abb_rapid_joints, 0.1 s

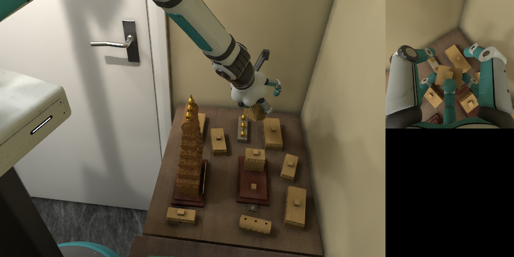R joints -52 55 86 72 11 54, 481 610 164, 20 56 -80, 39 -80 -46, 59, tips 0 -57 146, 54 -18 147, 20 28 148, 12 -17 93, -34 -12 148. Torso joints 781. Base. Camera 623 -163 753, -31 67 -67, 91 42 0
MoveAbsJ [-51.7,55.0,86.2,72.0,11.4,54.0], vmax, fine, tool0;
g_MoveTo 58.7;
Set_thumb [0.0,-56.9,146.4];
Set_index [54.2,-17.7,146.8];
Set_middle [20.2,27.8,147.7];
Set_ring [12.1,-16.9,92.8];
Set_little [-33.6,-11.5,148.3];
Set_torso [781.3];
Set_base [0.0,0.0,0.0];

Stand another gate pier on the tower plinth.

MoveAbsJ [-45.4,55.3,84.3,68.1,23.2,43.1], vmax, fine, tool0;
g_MoveTo 44.2;
Set_thumb [0.0,-57.7,147.0];
Set_index [54.1,-17.7,146.9];
Set_middle [8.7,18.0,142.1];
Set_ring [12.1,-16.8,92.8];
Set_little [-21.1,-4.1,143.3];
Set_base [0.0,-0.1,0.0];
